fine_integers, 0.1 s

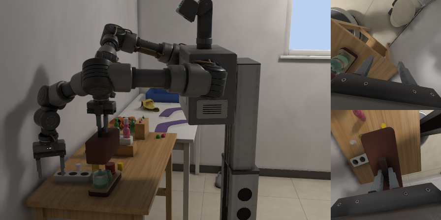R 470 5 247, 0 -1 -100, -97 24 0, 15. L 641 221 152, 0 0 -100, 97 25 0, 68. Camera 309 1539 733, -6 -96 -26, -100 7 0
47034,525,24690,19285,-24739,68,1534,64088,22055,15168,19224,24828,19,6752

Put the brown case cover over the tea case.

46707,2177,23080,19292,-24773,54,654,64075,22035,15150,19214,24823,33,6752
